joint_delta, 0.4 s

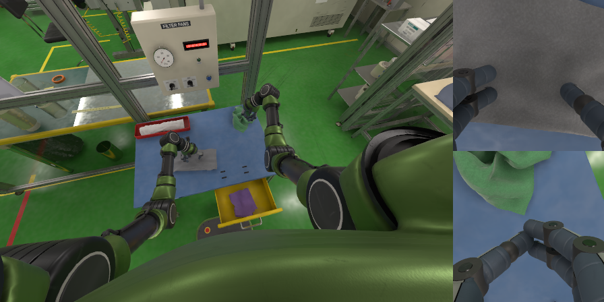R joints 14 30 69 40 -86 101, 678 -294 952, 8 0 -100, -42 -91 -3, 0, tips 0 -4 145, 12 4 146, -12 6 146. L joints -8 14 75 40 -89 90, 538 89 841, 0 0 -100, -12 -99 0, 60, tips 0 39 145, 12 -38 147, -12 -37 147. Torso joints 722. Base. Camera 97 -16 1709, 45 -11 -89, -23 -97 0

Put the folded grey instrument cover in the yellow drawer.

Rt500501499i500499500m500500499 L497507456501531478501t500500500i500499500m500500500 B500500500
